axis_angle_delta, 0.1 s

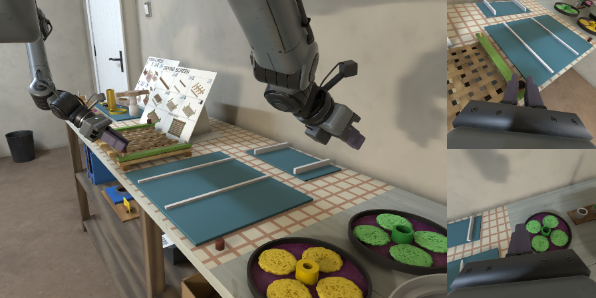R 599 -395 210, 82 -7 -57, -8 -100 0, 0. L 279 207 82, 65 -52 -56, -63 -78 0, 18. Base. Camera 50 -813 418, 48 81 -33, 86 -50 0

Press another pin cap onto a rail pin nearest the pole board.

right position: 0.0 0.0 0.0
left position: -0.1 -0.1 -0.5; gripper: 0.0
base: 0.0 0.0 0.0
